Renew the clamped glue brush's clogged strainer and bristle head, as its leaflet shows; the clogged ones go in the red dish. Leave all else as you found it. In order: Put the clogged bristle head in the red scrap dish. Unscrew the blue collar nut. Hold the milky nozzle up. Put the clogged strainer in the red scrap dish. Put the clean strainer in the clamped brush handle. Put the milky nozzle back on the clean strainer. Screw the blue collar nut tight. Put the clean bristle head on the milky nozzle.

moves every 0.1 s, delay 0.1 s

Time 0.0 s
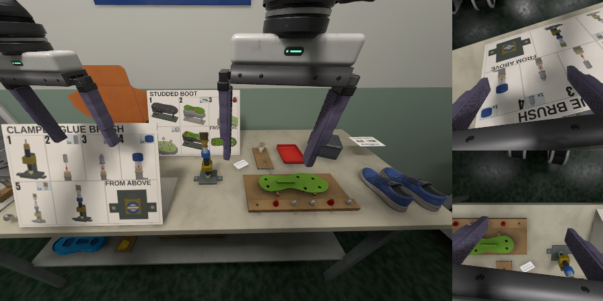C537 R519544301500600500401500513128e585491268 L420549323500600500401500513128e386492257

hold
R500497500 L500497500
R500490500e500491500 L500490500e500491500
R500482500e500482500 L500482500e500482500
R500477500e500478500 L500477500e501478500
R500476500e499479499 L500476500e501478500
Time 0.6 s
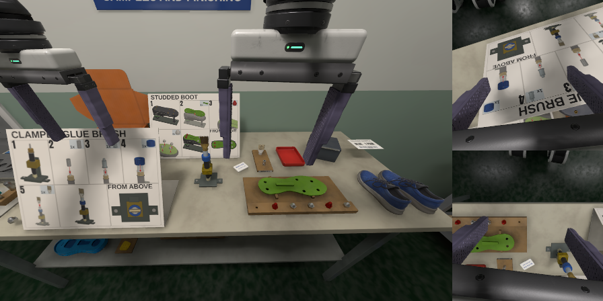C537 R519543301500600500401500513128e585490268 L420548323500600500401500513128e386491257

R500478500e500479500 L500478500e501479500
R500483500e501480501 L500483500e499480500
R500491500e502486501 L500491500e498486500
hold
L500500500
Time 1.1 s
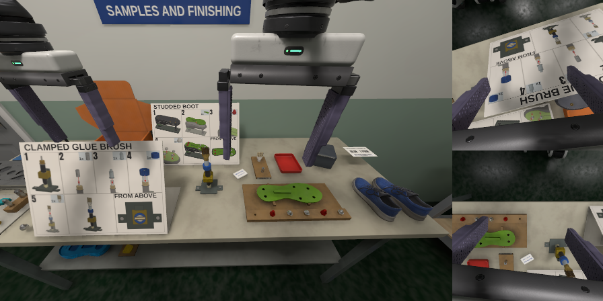C537 R519544301500600500401500513128e585491268 L420550323500600500401500513128e386492257

hold
hold
hold
B504500506
B514500520
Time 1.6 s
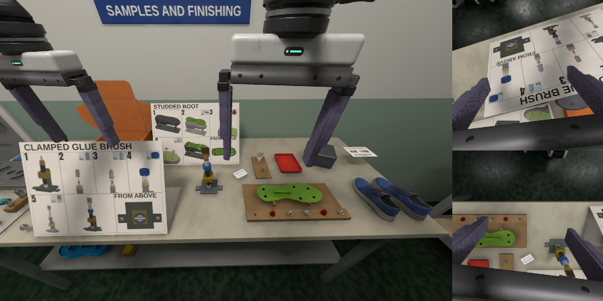C537 R519544301500600500401500513128e585491268 L420549323500600500401500513128e386492258

B527501537
R499501503 B537502551
L498502502 B543502558
B543502558
B537502551
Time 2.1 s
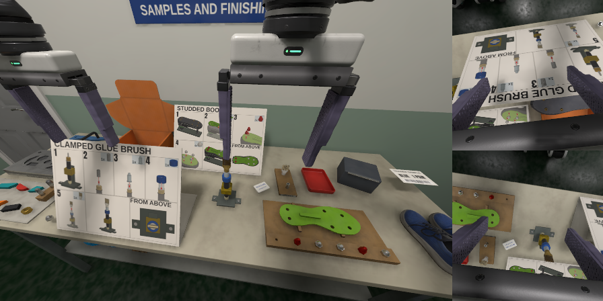C537 R519544301500600500401500513128e585491268 L420549323500600500401500513128e386492257

B527501538
B514500520
L501498498
L502498498
hold
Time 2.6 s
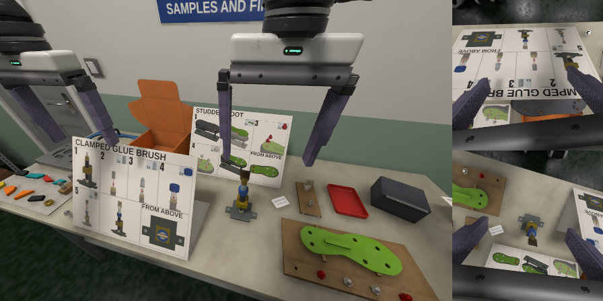C537 R519544301500600500401500513128e585491269 L420549323500600500401500513128e386492257

R500500501
hold
hold
R500501501500500500460 L498499500502499500460
R498509509500501500460 L485496505511497502460
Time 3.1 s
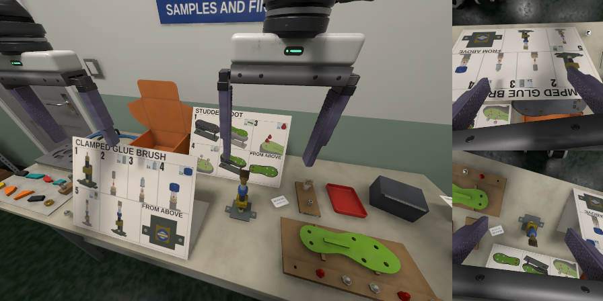C537 R519545302500600500401500513126e585491268 L419549324499600504401499512128e385492256

R496519519500503500460 L471493511521494504460
R494526526500504500460 L460489514529492505500
R494529530500504500500 L454486516534491505460
R495525526500504500500 L462487514529493504473
R496517518501503500500 L474491510520496503500
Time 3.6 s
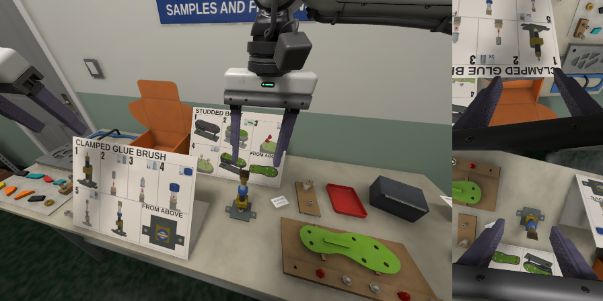C537 R516557314500600499402500520076e580498276 L400543331490586550401491496076e368512239

R498512513501502500500 L480493507515497502500
R499511511 L482493505514497502500
R498511511500502500500 L482493506513497502500e497572531
R498511512 L483493507513497501500e507571537
R498511513501502500500 L478492508517496501500e516571531
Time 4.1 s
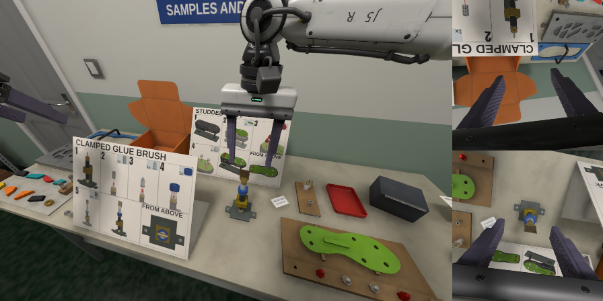C537 R515563321500600499403500523076e577501279 L391538335486568572401491489076e365548250

R498511511 L469488508523495501500e522573519
R497510510500502500500 L463487508526495500500
R498507508 L464488507525495500500
R500503504 L469489505522496500500
L480492502514497501500
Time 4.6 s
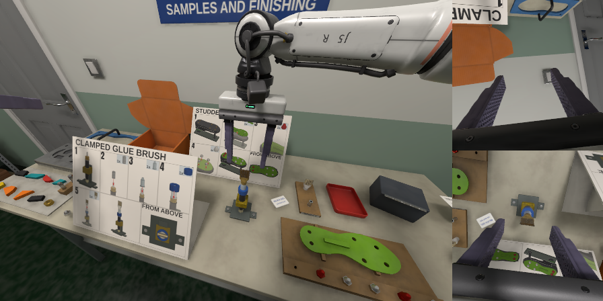C537 R514568326500600500403500526076e575504281 L373531339480528594402500480076e380582255

L491497500506498501500
R500500500
hold
R500501500500500500471
R500510500e501500500
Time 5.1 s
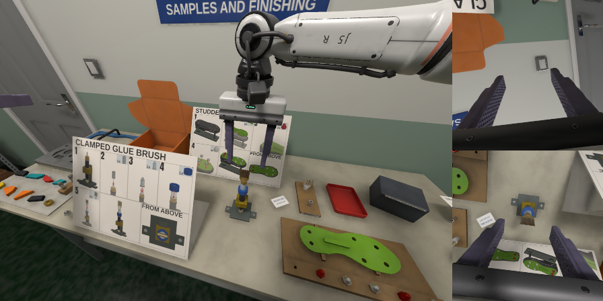C537 R514568326500600500403500526076e575504281 L372530339479525594402500478076e382585255

R500523501500499500500
R500530502
R500532501
R500527500
R500521500
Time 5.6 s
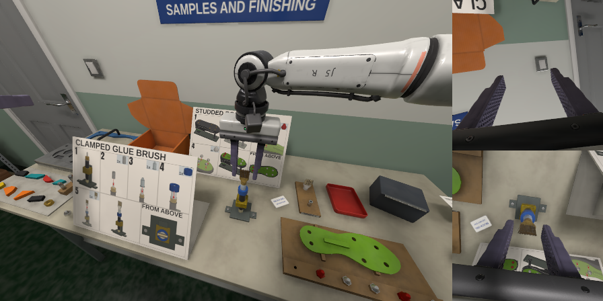C537 R514584326500600500403500525047e576510284 L372531339479526594402500478076e382586255

R500513500
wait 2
R500500500500500500460
R500500500500500500460
R500500500500500500460
hold
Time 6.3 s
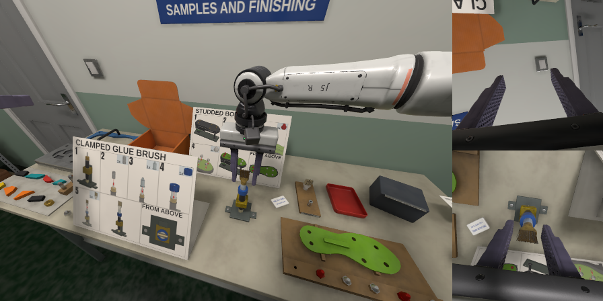C537 R514586326500600500403500525047e576511284 L372531339479526594402500478076e382586255

R500500500500500500460
R500500500500500500490
R500500500500500500490
R500500500500500500490
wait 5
Le507503511
Le513505521
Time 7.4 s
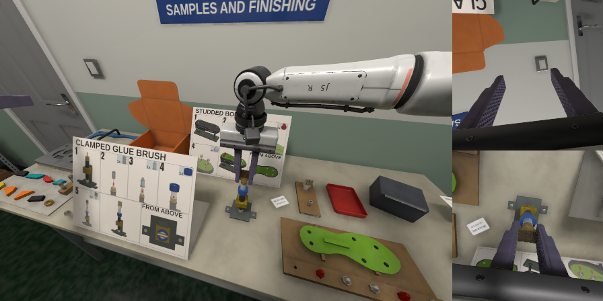C537 R514586326500600500403500525027e576511285 L372531339479526594402500478076e383586257

L500500501e516504523
Le517503523
R500498500 L505500500497501502500
R500493500 L521502501487504507500e477475496
R500488500 L532504501481506511500e459455484
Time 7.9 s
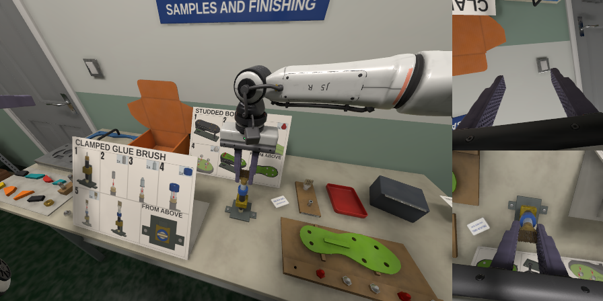C537 R515586326500600499403501525027e576511284 L376531339480532593402493482076e384583264

R501485500 L528504499482505510500e466456487
R502487500 L522504499486505508500e479464494
R503492501 L520503501488506506500
R504492501 L520503501488506506500e484464494
R503491500 L519502499488506506500e484459490
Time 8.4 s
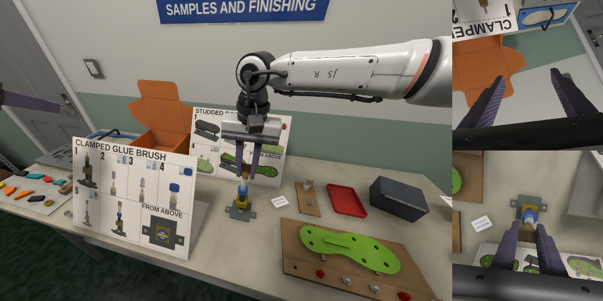C537 R516579326500600500403500525027e577508283 L390533339482556581404473497076e371561260

R503491499 L520501499489506505500e487458490
R506495501 L519502500489506504500e493464497
R511500502 L516503500490507504500e501477508
R515504502 L516502500491507503500e508492521
R516505502 L518502500491507503500e511495526
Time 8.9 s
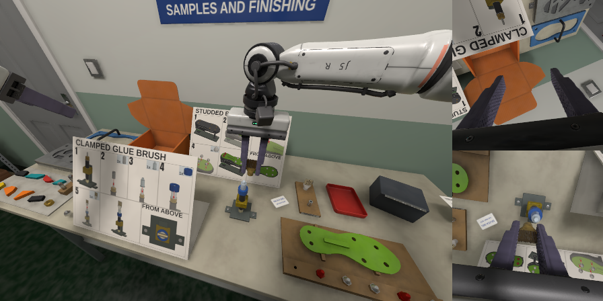C537 R520578327500600500403500525027e580508282 L398534339485568572407466512076e369546262

R516504503 L518501500490507504500e509488522
R515504503e506502499 L517501500490506504500e506480512
R515504502e510500496 L517501499491506504500e504476506
R516504502 L517501499490507504500e504475505
R523507503 L524502499487511504500e507470507
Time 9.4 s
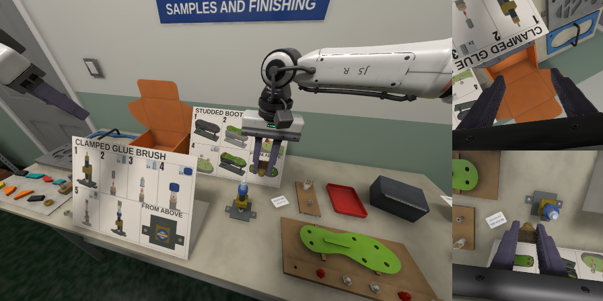C537 R530580328500600500403500525027e587509280 L409535339488581557413463533076e373535269

R529510505 L531503499483514504500e512465511
R532510505 L534503498481515505500e518463515
R536511506 L538502497479518504500e523464518
R547514507 L549504495474524502500e534459523
R556517508 L560505494471530502500e544457525
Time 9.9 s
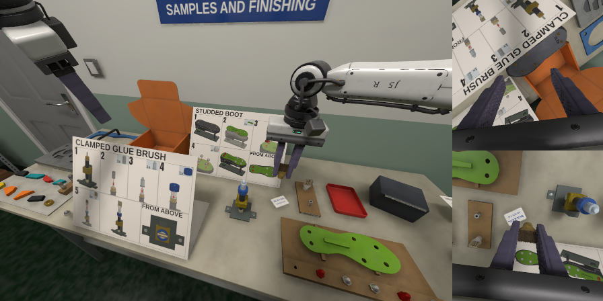C537 R549586331500600500403500525027e599513276 L429537337495596526432478570076e386514279

R561519509 L564506493475535501500e547462522
R561519509 L564507493483539499500e544470516
R560518509 L561509494492541499500e539476511
R559518509 L561511494498543499500e535486512
R560518510 L562513493501545499500e533497516
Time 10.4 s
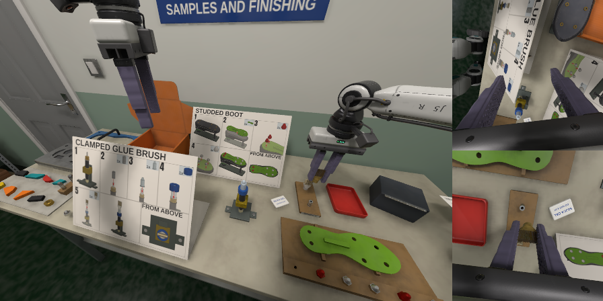C537 R582596336500600500403500525027e613521268 L463541333499600499500501600076e409498288

R560518510 L562514493501545499500e535503518
R559518509 L561514493500544499500e539505517
R555517508 L561515492500544499500e542506515
R544513507 L560516492500545499500e543508513
R529508505 L556520493500545499500e541512512
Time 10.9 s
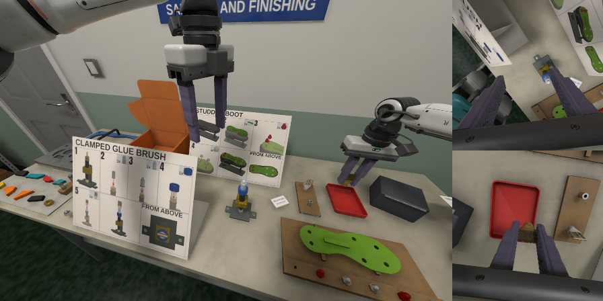C537 R612606340499600499403499525027e616528266 L497549329499600499576501565076e432501297

R513504503 L547529494501546499500e533517511
R503501501 L536538495501546499500e523522511
L522549497500545499500e510527512
L511552499500540499500e500529512
L503544500500531499500e495524509
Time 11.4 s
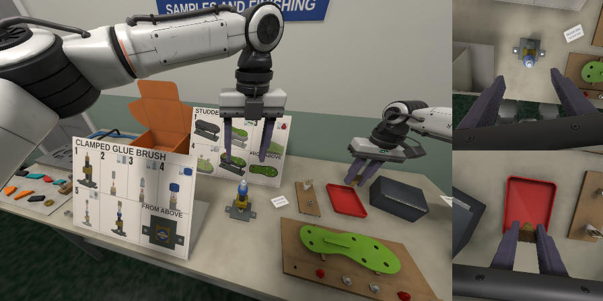C537 R616607341500600500403500525027e616529266 L514571326499600500599501486076e444514303

L500531500500521499500
L500515500500510499500
hold
hold
hold
hold
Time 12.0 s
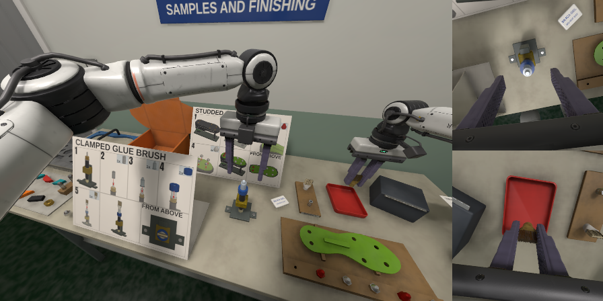C537 R616606341500600500403500525027e616529266 L514579326500600500595500467076e443518305

R502516503
R503531506
R503536505
R501531504
R500523502501500500500
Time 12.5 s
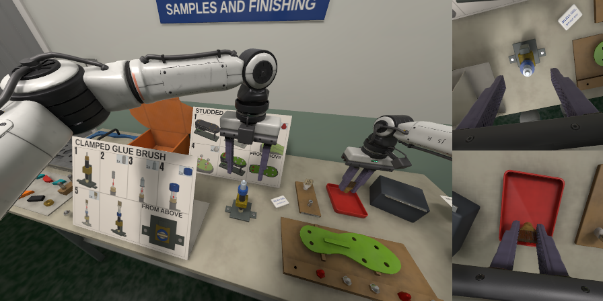C537 R617620343500600499403500525027e614536270 L514579326500600500595500468076e443518305

R500516500501500500511
R501508500
hold
R500500500
hold
hold
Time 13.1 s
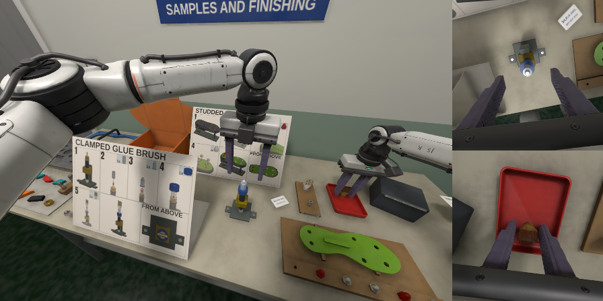C537 R617625343500600500403500525038e614539270 L514579326500600500595500468076e443518305

R500489500 L500514500500502500472
R500478500 L500528499500504500500
R500471500 L499533499500505500500
R500470500 L500530500500505500500
R500473500 L500525501e499509502
